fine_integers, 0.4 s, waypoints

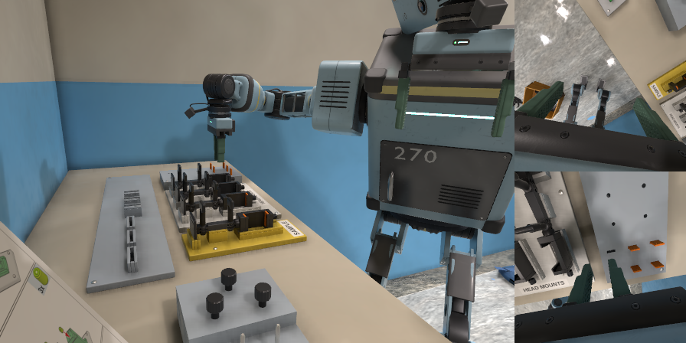R 190 -577 79, 1 0 -100, -63 -77 0, 26. L 432 -4 249, 0 0 -100, 0 -100 0, 110. Base. Camera 969 -13 300, -84 -47 -27, -49 87 2
18983,-57743,7882,-29577,10568,-86,2600,43211,-381,24920,31413,2,-7,11000,0,0,0

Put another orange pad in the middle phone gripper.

15038,-62654,6089,-29628,10577,-101,2600,43224,-401,24958,31421,-2,6,11000,1,-1,0
